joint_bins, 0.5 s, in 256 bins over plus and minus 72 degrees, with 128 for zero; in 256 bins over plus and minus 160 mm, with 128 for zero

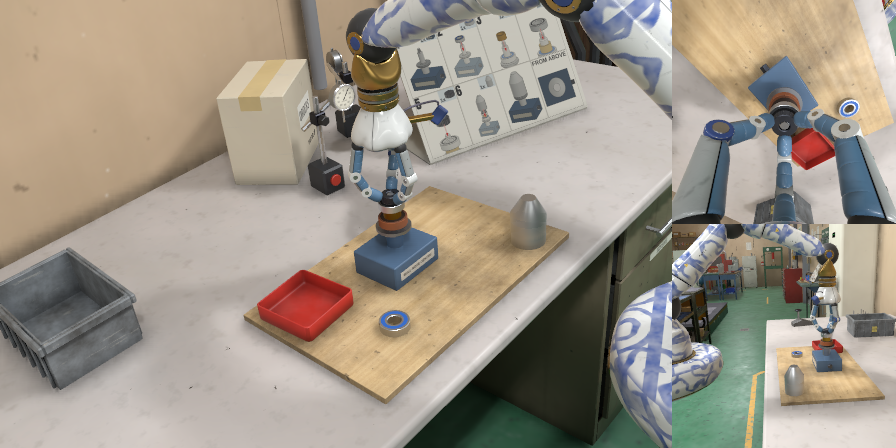R joints 0 39 -20 80 14 64 -116, 588 -118 156, 1 0 -100, -6 100 0, 23, tips 0 -21 145, 20 10 145, -13 8 144. Torso joints 475. Base. Camera 190 802 736, 40 -75 -53, -91 -40 -12

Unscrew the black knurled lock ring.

145 125 156 129 109 125 37 14 129 129 128 129 129 128 127 128 129 127 128 128 128
